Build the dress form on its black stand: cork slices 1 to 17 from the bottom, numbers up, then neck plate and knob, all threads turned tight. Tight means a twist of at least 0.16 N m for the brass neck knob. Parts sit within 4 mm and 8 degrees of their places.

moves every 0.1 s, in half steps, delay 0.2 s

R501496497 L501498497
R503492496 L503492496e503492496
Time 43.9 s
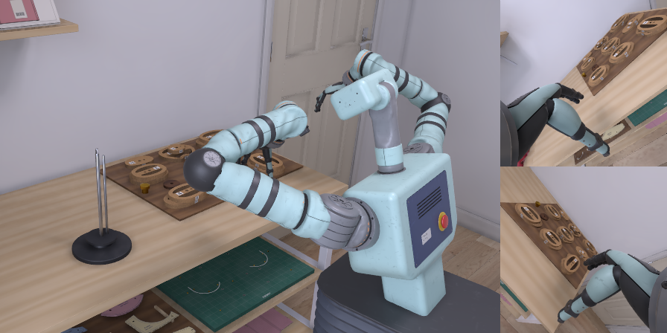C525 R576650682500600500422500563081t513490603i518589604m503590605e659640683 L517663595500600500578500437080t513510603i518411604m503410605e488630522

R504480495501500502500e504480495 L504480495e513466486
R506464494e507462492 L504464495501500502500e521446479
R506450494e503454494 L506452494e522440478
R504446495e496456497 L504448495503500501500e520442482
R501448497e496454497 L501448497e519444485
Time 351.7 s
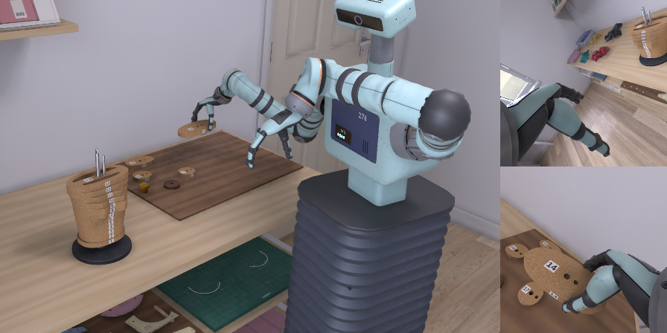C525 R471680717483597482426500567066t512500605i517579606m503578605e559677712 L522626534500600500586500550080t513510603i518411604m503410605e595581491

R450452418e411480492
R455450415e412472490
R460450412
R462452411
R467450408e418438497
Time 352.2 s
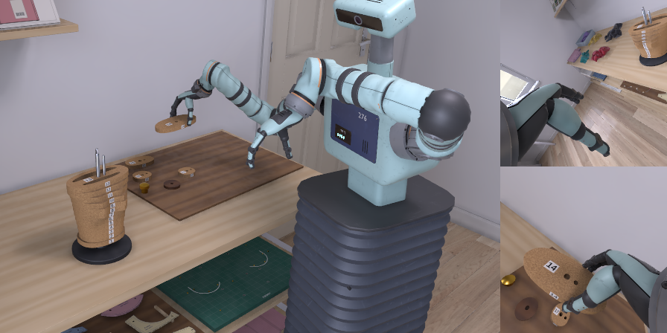C525 R456668695483597482426500567066t512500605i517579606m503578605e535670712 L522626534500600500586500550080t513510603i518411604m503410605e595581491

R471450406e422412509
R474452407e427392509
R475452406e427396492
R477450405e428400474
R476450403e431408458
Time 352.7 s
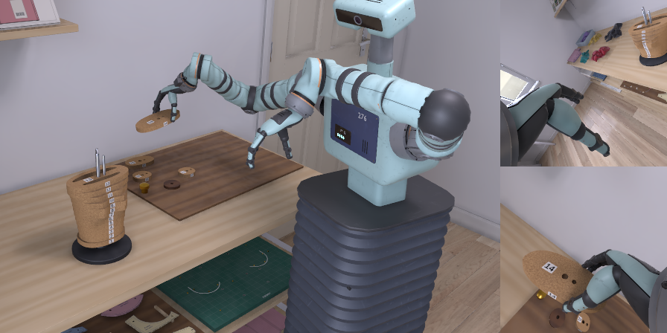C525 R446655670482597482426499567065t512501605i517579606m503577605e513650712 L522626534500600500586500550080t513510603i518411604m503410605e595581491

R474450404e438420445
R474452404e441430435
R474452404e445442425
R473456403e450452418
R468460401e455464411
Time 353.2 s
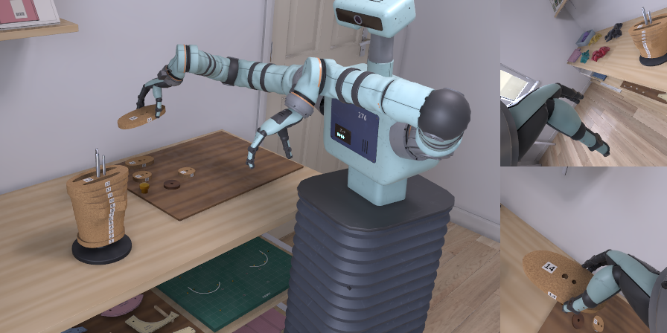C525 R438643645482597483426499568065t512501605i517579606m503577605e495625700 L522626534500600500586500550080t513510603i518411604m503410605e595581491

R465466400e460472403
R461472398t502519500m501491500e466488393
R458478400e473502385
R454486402e481502384
R455490403e491502381
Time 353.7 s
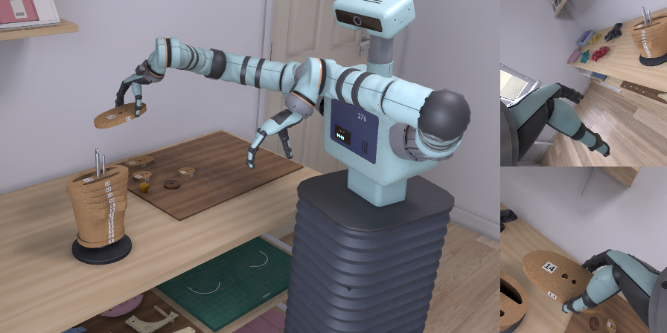C525 R427634619483597482426499568065t512501605i517579606m503577605e483615675 L522626534500600500586500550080t513510603i518411604m503410605e595581491

R461492418
R472496438
R487498464
Re503508480
hold
